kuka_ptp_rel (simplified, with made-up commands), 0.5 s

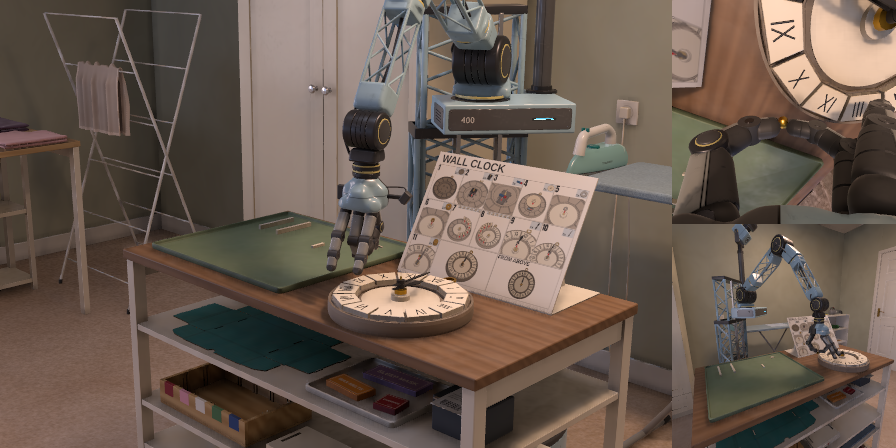R joints 30 51 -3 96 4 33 -7, 657 -378 80, 0 -1 -100, 88 -47 1, 7, tips 0 -17 158, 30 113 167, 0 13 160, -30 111 167. Torso joints 621. Base. Camera 2712 -591 708, -96 7 -26, 7 100 0

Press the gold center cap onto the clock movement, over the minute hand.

PTP_REL {A1 -7.82, A2 5.85, A3 -0.99, A4 -17.22, A5 0.35, A6 12.05, A7 7.55}
GRIP(0.0)
